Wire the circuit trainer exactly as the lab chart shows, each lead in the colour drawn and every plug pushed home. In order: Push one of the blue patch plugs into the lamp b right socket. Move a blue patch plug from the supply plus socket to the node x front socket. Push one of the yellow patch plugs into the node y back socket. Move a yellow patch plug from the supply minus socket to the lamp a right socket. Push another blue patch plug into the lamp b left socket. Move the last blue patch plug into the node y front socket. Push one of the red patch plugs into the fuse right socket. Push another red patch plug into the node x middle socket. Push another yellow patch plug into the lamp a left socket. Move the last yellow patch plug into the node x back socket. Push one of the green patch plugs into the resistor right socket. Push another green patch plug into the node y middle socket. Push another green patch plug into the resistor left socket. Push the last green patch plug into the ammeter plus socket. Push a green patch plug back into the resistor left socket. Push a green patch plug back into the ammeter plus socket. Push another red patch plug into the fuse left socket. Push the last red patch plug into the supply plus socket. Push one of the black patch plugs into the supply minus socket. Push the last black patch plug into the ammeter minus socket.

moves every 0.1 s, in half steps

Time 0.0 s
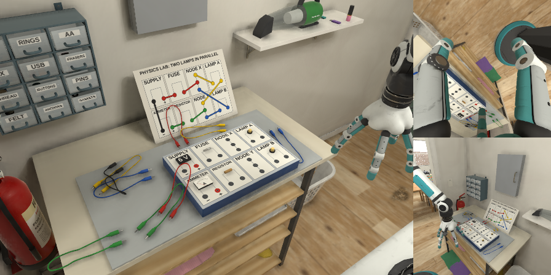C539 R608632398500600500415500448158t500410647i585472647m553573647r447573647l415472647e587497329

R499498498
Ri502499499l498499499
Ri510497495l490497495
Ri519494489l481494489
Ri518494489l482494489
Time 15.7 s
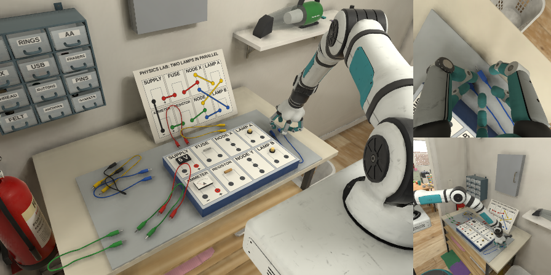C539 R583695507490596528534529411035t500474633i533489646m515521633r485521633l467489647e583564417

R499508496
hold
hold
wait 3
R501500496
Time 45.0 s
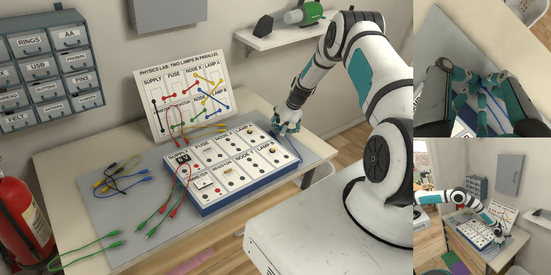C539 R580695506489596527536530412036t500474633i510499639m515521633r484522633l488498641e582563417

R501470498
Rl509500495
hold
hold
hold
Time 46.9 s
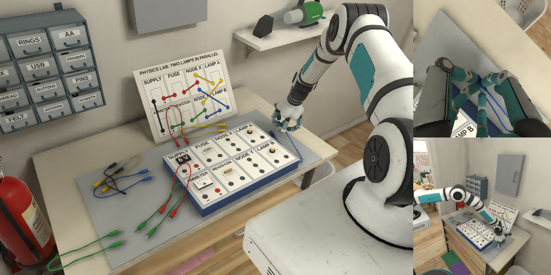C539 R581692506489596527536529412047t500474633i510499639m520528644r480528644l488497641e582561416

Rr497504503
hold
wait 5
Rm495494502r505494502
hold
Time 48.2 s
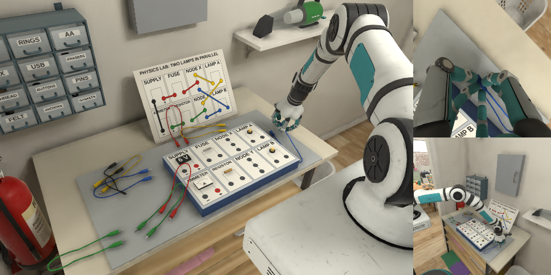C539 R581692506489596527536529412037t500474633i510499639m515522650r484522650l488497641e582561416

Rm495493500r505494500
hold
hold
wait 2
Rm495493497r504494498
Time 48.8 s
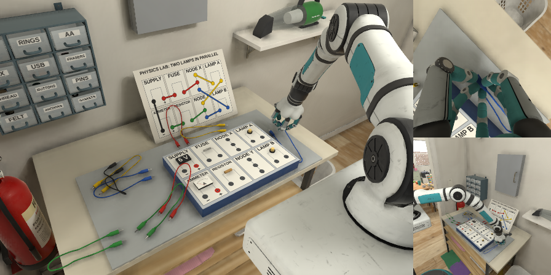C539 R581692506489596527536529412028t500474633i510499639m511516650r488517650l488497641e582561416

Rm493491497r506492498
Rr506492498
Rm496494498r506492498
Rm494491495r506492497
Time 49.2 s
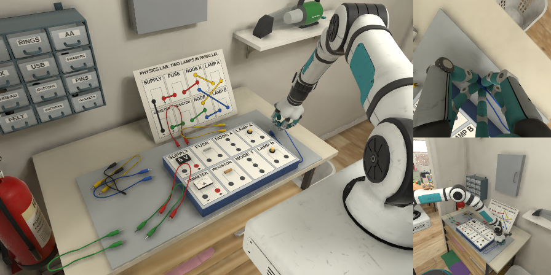C539 R581692506489596527536529412019t500474633i509497640m508510649r492511649l488497642e582561416

Ri490503493m492488493r507490496
Rm490487491l509502495
hold
hold
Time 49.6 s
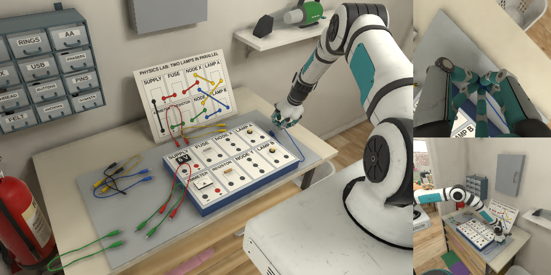C539 R581692506489596527536529412016t500474633i509495640m507507648r492508650l487495642e582561416

Rm496499498
Rm494499496
Rm493499496
Rm491498495
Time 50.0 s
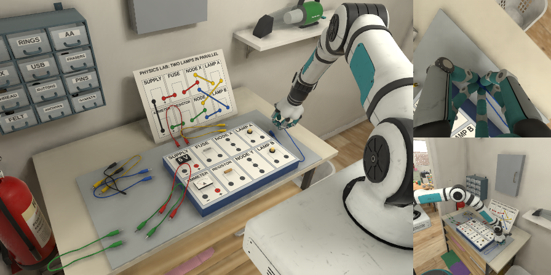C539 R581692506489596527536529412017t500474633i509496640m507509648r492509650l487495642e582561416

Rm489495494
Rt500499507i506498500m488493493r501500500l494498499
Rt500509505i508498500m488491493r501500500l492498500
Rt500510505i508498500r501500500l492498499
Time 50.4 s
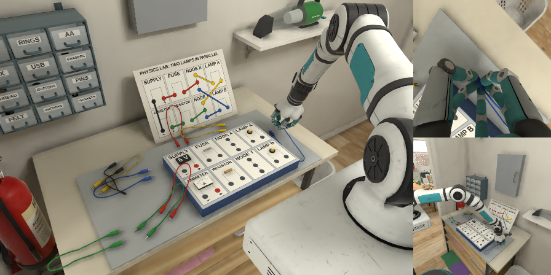C539 R581692506489596527536529412014t500475638i512495639m502507646r491509650l483493642e582561416

Rt500510504i510497502m494493496l492499499
Rt500506504i506498502m502501501l493499500
Rt500510502i503499502m505504503l496499501
Rt500508503m506505504l502500502
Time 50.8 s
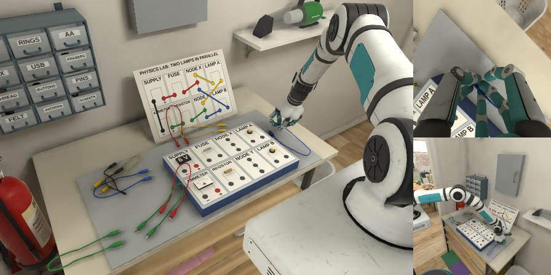C539 R581692506489596527536529412004t500486642i520493641m501502644r491510651l474492642e582561416

Rt500496505i499500502l506501501
Rt500491504i496502502l508502501
Rt500491502i495502501l508502501
Ri497501502l505502501
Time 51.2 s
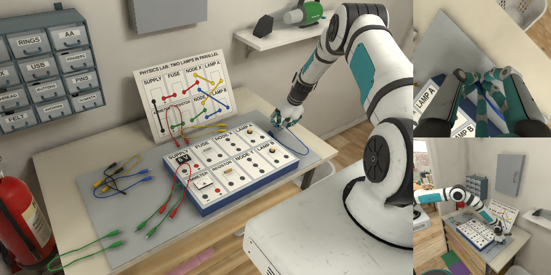C539 R581692506489596527536529412010t500482647i518494643m505505646r491510651l481493644e582561416

Ri500500502m500501500l502501502
Rt500499500
Ri501500502
Rt500502500i498501502m499499499r499501500l502501501
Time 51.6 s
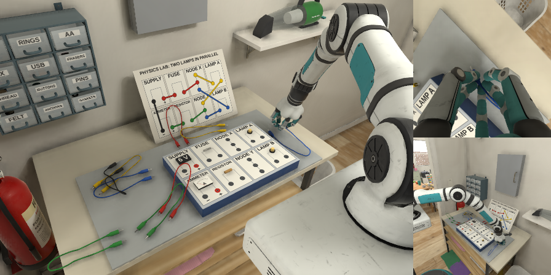C539 R581692506489596527536529412011t500480647i518494645m505506646r492510651l482494646e582561416

Rt500513499i492503500r503497497l508503500
Ri492503500
Rt500511498i492503499r504496496l508502499
Rt500511497i492503498r505495495l508502499
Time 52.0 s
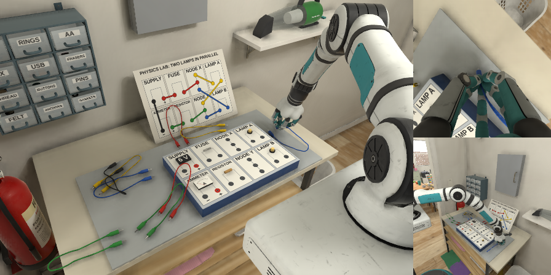C539 R581692506489596527536529412003t500490647i513496647m504506646r493510649l487496647e582561416

Rt500511497r506494495l508502499
Rt500512496r508491493l508502499
Rt500511494r509488492l511502496
Rt500510492l516503491
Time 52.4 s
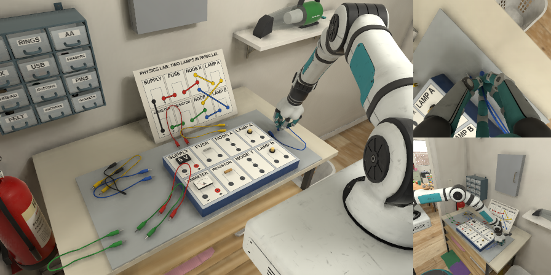C539 R581692506489596527536529412002t500495647i513498648m505508647r494511649l490497649e582561416

Rt500508491m498495498
hold
Rt500499500m498496498
Rm496494495l513504492
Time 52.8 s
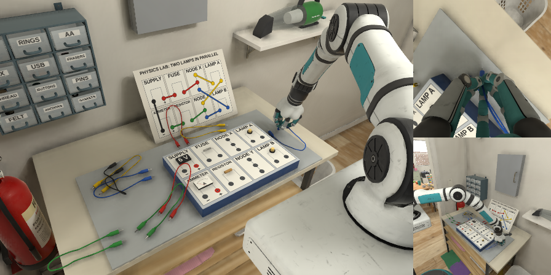C539 R581692506489596527536529412002t500494645i512497648m506507647r496510648l492496648e582561416

Rt500499502m494492493r506488493
Rt500501500m492491492r506489493
Rm490489491l513505492
Rm489489491
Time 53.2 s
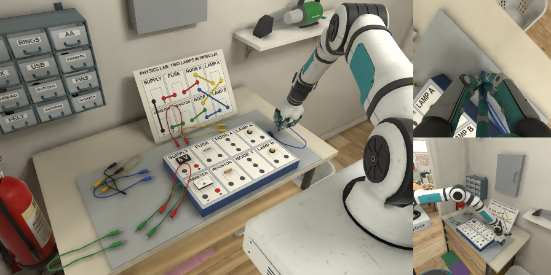C539 R581692506489596527536529412002t500491647i512496648m505506646r496509648l491496648e582561416

hold
hold
Rt500505497m497499499
R499492498t500504498i494503497m496498499
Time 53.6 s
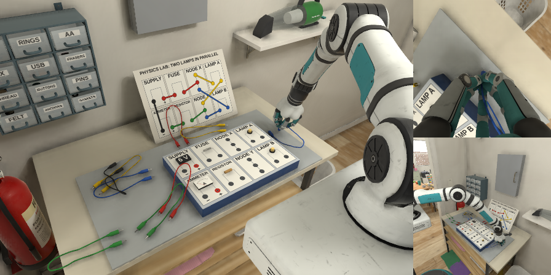C539 R581692506489596527536529412002t500491647i512495648m505506646r496509648l491496648e582561416

R499466498t500503498m495497498
R499436496m493496497
R501410496t500504498m491494494l513505492
R501396496t500503499m489493493
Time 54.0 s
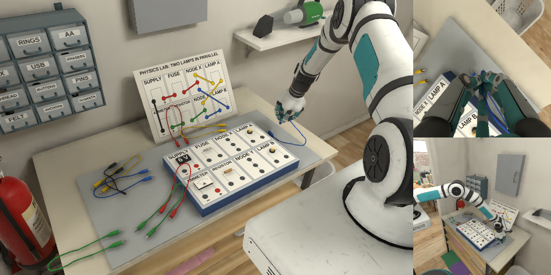C539 R581680506489595527536530412002t500491647i512496648m506507647r496509647l492496648e582551414

R501386496t500504499m497497498
R501384496t500507497m496496496
R501384496t500509496m494495495
R503384495t500511494m493494494
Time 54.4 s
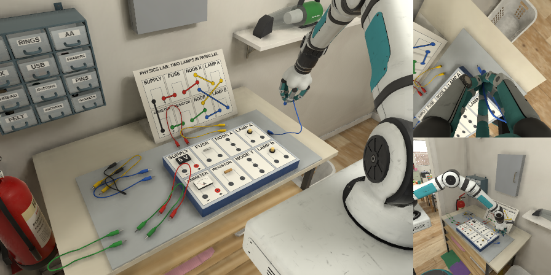C539 R581656506489595528536530412002t500492647i511497648m507508647r497508647l493498647e582534407

R503384495t500512492i493502497m490491492
R501384496t500513490i489503494m488489490r504490494
R501384496
R501382496499496498500
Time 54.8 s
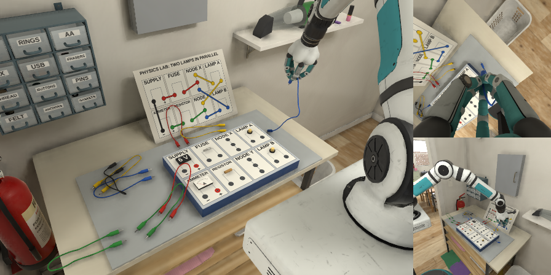C539 R581632505489595527536530412001t500493646i509497647m506508647r497508647l493498647e581522399

R501382496500478494500t500502500i493502496m495494497
R499384496501456487500t500503500i490503494m493491495
R498386494503434481500t500504499i487504492m492490494
R494390493504420476500t500507497i485505490m491489492
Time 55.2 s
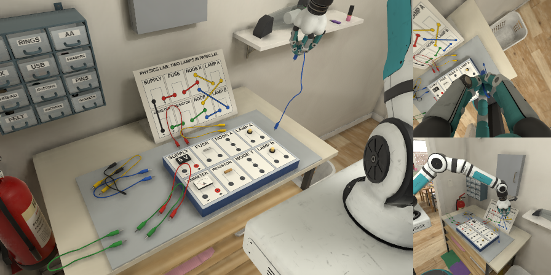C539 R581607505489596526563526427002t500491647i509496647m506507647r496508647l493497647e581514392

R481402483504414476500t500509495i484506490m489488490r505491494l511505493
R467420470502412477500t500510493
R451442459502410477500
R441464452502410479500
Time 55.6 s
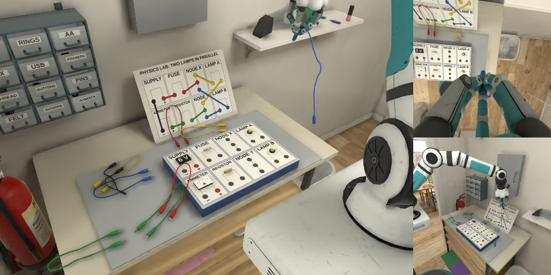C539 R575590499491597522598513482001t500492647i508497647m505508647r496508647l493497647e577508386

R439482451501410481500
R439492451501410481500
R439496452501410481500
R441498452501410481500
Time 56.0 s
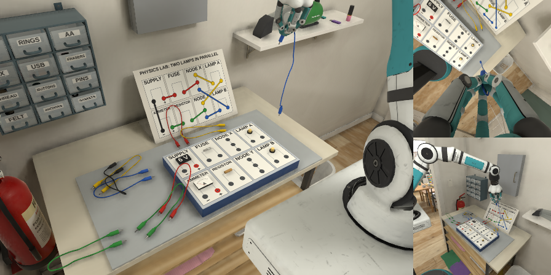C539 R561588489493598518588498547001t500492646i508497647m505508647r496508647l493497647e573503379

R442498454500408484500
R442498454500408484500
R442498454498410486500
R442498454498410486500
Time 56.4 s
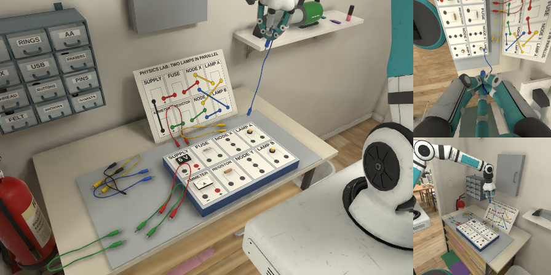C539 R549588480495599513539490592001t500492646i508497647m505508647r496508647l493498647e568500374

R442498454499408488500
R441498452499408488500
R441496452497408490500
R441498452497408490500
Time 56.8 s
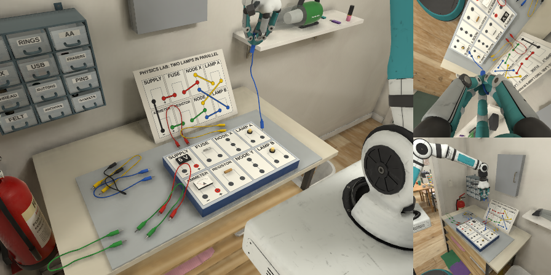C539 R536588470496600509471490595001t500492646i508497647m505508647r496508647l493498647e565498369

R439498451497408490500
R436498447497408490500
R431500446496408493500
R428502443495408495500
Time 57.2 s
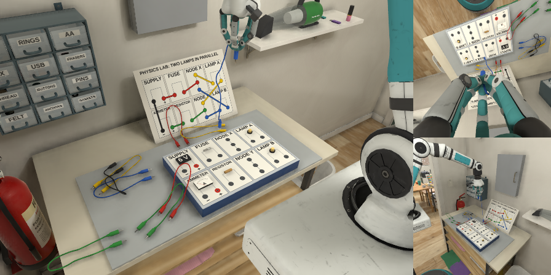C539 R521588459498600505417496555001t500492646i508497647m505508647r496508647l493498647e561496365

R426518442495410495500
R428536443495414497500
R447562457495426497500
R467580472498444499500
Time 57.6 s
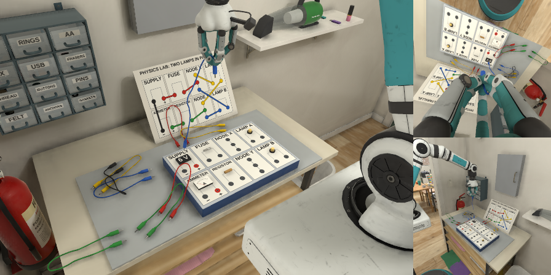C539 R506596447500600501400500496001t500492646i508497647m505508647r496508647l493498647e555497365

R486580487498470501500
R498568494
R504550499
R504536499
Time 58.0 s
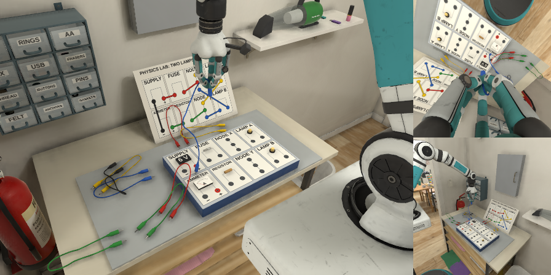C539 R504611446500600500401500483001t500492646i508497647m505508647r496508647l493498647e552500369

R504516499
hold
hold
R502498499
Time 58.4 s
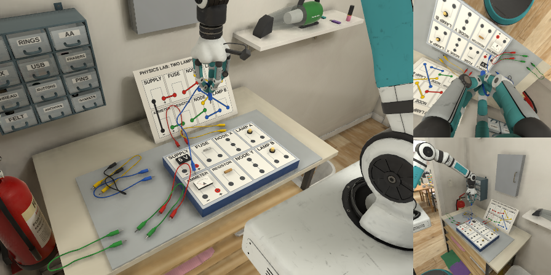C539 R504613446500600500401500483001t500492646i508497647m505508647r496508647l493498647e551501370

hold
hold
R504500501
hold
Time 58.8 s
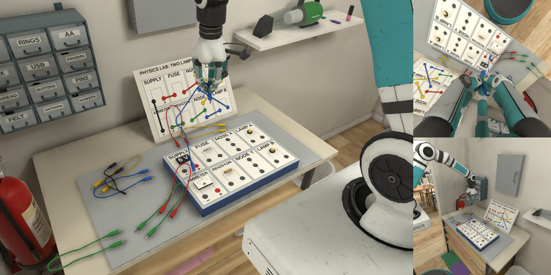C539 R504614446500600500401500483001t500492646i508497647m505508647r496508647l493498647e551501370

hold
hold
hold
R523518502
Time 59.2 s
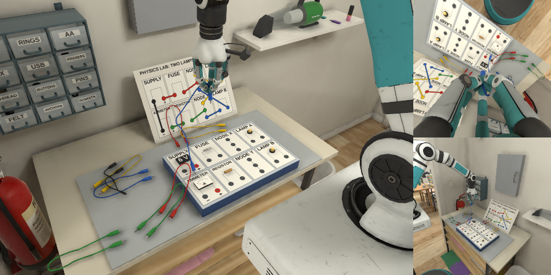C539 R504614446500600500401500483001t500492646i508497647m505508647r496508647l493497647e551501370

R545538506
R563556510
R570564514
R576572512
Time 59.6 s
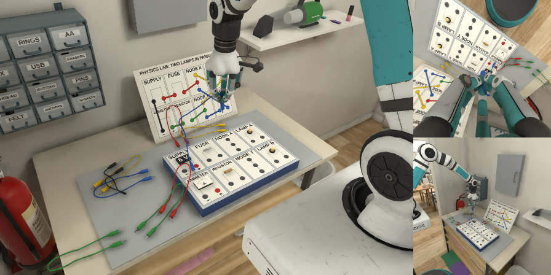C539 R516625448500600500401500483001t500492646i508497647m505508647r496508647l493497647e553503374

R576574512
R576572512
R578572512
R578572512
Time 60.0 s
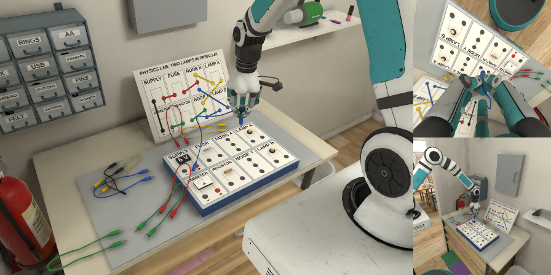C539 R530639451500600500401500483001t500492646i508497647m505508647r496508647l493497647e557507382

R578570512
R580566513
R587558513
R593548514
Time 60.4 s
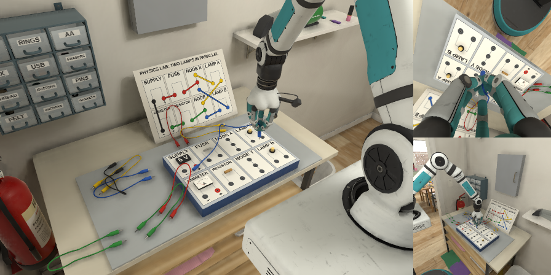C539 R547654454500600499401499483001t500492646i508497647m505508647r496508647l493497647e563514391

R595540515
R596534517
R592532516
R576538512
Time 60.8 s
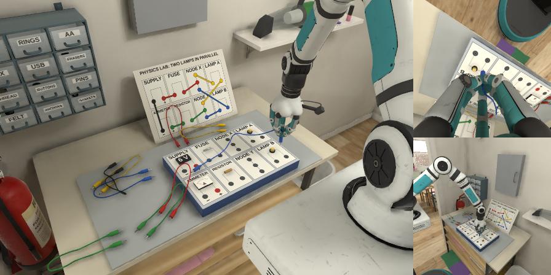C539 R569664458499600500401499483001t500492646i508497647m505508647r496508647l493497647e573519397

R554546508
R528546503
R508538500
R501522498
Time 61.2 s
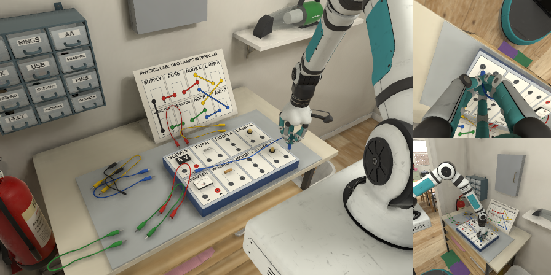C539 R577674459500600500401499483001t500492646i508497647m505508647r496508647l493497647e576526403

hold
hold
hold
hold
